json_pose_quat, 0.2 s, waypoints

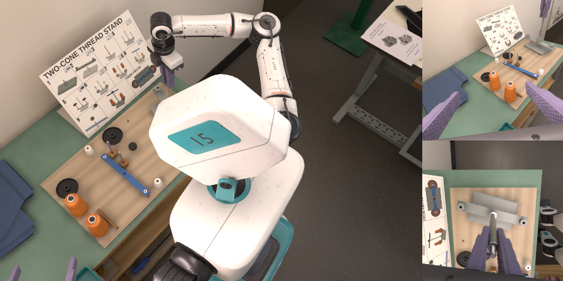R 484 -302 252, 0 0 -100, -96 28 0, 15. L 366 375 317, 56 -63 -54, -75 -67 1, 128. Base. Camera -78 318 1334, 25 -41 -88, -84 -54 1
{"right": {"position": [0.484, -0.302, 0.252], "rotation": [0.001, -0.598, 0.801, 0.001], "gripper": 0.015}, "left": {"position": [0.366, 0.375, 0.317], "rotation": [0.198, 0.802, -0.357, 0.436], "gripper": 0.128}, "base": [0.000, 0.000, 0.000]}

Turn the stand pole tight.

{"right": {"position": [0.485, -0.304, 0.252], "rotation": [0.000, -0.574, 0.819, -0.003], "gripper": 0.030}, "left": {"position": [0.367, 0.375, 0.317]}}
